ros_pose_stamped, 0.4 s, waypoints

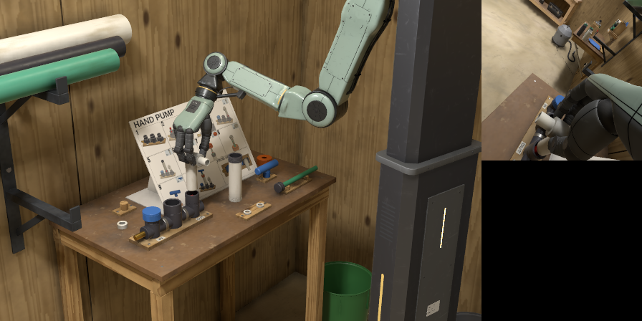R 465 290 987, 1 -1 -100, -24 97 -1, 28, tips 19 31 148, 31 79 150, 8 79 150, -14 52 67. Base. Camera -1163 1301 1801, 75 -53 -40, -58 -81 0
pose: {position: {x: 0.4651, y: 0.2905, z: 0.9873}, orientation: {x: -0.121, y: 0.993, z: -0.007, w: 0.003}}
gripper: {position: 0.0285}
thumb: {thumb_x: 0.0194, thumb_y: 0.0314, thumb_z: 0.1485}
index: {index_x: 0.0306, index_y: 0.0789, index_z: 0.1502}
middle: {middle_x: 0.0081, middle_y: 0.0791, middle_z: 0.1497}
ring: {ring_x: -0.0136, ring_y: 0.0517, ring_z: 0.0671}
base: {forward: 0.0000, left: 0.0000, turn_left: 0.000}

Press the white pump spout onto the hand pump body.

pose: {position: {x: 0.4656, y: 0.2901, z: 0.9726}, orientation: {x: -0.117, y: 0.993, z: -0.007, w: 0.003}}
gripper: {position: 0.0137}
thumb: {thumb_x: 0.0234, thumb_y: 0.0664, thumb_z: 0.1355}
index: {index_x: 0.0280, index_y: 0.0607, index_z: 0.1442}
middle: {middle_x: 0.0072, middle_y: 0.0621, middle_z: 0.1427}
ring: {ring_x: -0.0136, ring_y: 0.0515, ring_z: 0.0677}
